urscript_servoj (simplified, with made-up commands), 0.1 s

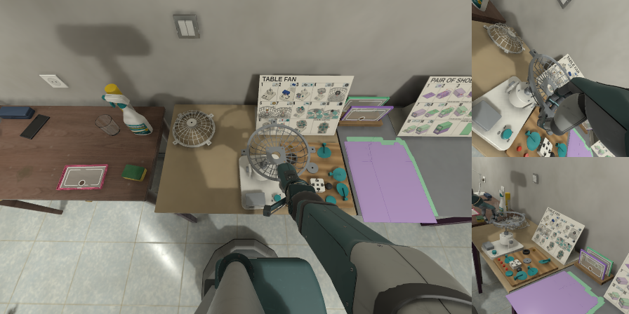R joints -84 12 140 -12 -12, 102 430 264, 13 6 -99, -6 100 5, 22, tips 17 26 124, 22 63 126, 5 64 126. Torso joints 715. Base. Head 90 65. Camera -55 234 884, 0 42 -91, 100 0 0
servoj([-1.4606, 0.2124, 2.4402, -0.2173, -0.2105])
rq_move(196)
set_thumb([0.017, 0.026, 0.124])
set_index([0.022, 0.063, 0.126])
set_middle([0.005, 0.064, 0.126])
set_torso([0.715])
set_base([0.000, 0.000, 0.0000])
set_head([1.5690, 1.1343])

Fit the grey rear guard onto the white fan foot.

servoj([-1.4520, 0.2133, 2.4410, -0.2217, -0.2156])
rq_move(235)
set_thumb([0.020, 0.057, 0.113])
set_index([0.020, 0.042, 0.117])
set_middle([0.004, 0.053, 0.121])
set_base([-0.032, 0.000, 0.0020])
